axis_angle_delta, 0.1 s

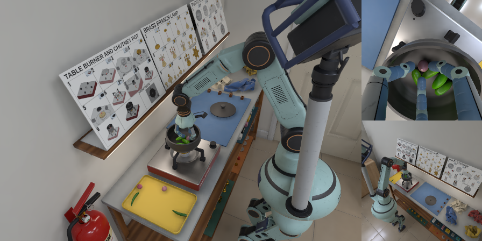R 438 58 1012, -1 -13 -99, -3 99 -13, 31, tips 0 -23 146, 20 11 147, -20 12 146. Base. Camera 23 810 1791, 40 -67 -62, -88 -47 -7

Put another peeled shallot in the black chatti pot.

position: 0.0 0.0 1.2; gripper: 3.1; thumb: 0.0 0.0 0.0; index: 0.0 0.0 0.0; middle: 0.0 0.0 0.0
